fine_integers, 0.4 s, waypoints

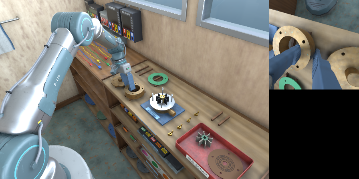R 569 349 24, -1 -35 -94, 0 94 -35, 29. Base. Camera 162 -356 676, 41 65 -64, 80 -59 -8
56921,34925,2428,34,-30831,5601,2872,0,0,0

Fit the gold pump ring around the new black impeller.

56870,35046,5542,16,-30774,6023,1009,0,-3,1
